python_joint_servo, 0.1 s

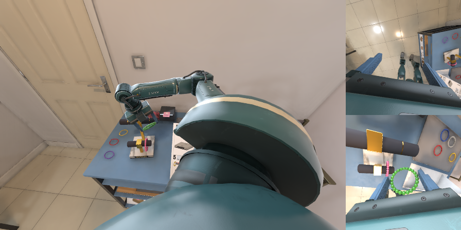R joints 75 65 -82 107 -103 105 74, 396 -373 231, -17 -28 -95, -51 -79 33, 77. L joints 110 32 -80 68 99 -115 40, 527 218 500, 0 0 -100, 0 -100 0, 110. Torso joints 486. Base. Head -59 40. Camera 73 -73 644, 39 -66 -64, -86 -51 0
right.servo_j([1.317, 1.130, -1.430, 1.867, -1.795, 1.835, 1.294])
right.gripper.move(0.077)
left.servo_j([1.917, 0.553, -1.391, 1.186, 1.723, -2.012, 0.695])
left.gripper.move(0.110)
torso.move(0.486)
base.move(0.000, 0.000, 0.000)
head.move(-1.034, 0.691)

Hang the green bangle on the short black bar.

right.servo_j([1.328, 0.976, -1.441, 1.760, -1.815, 1.842, 1.166])
right.gripper.move(0.068)
head.move(-1.031, 0.691)
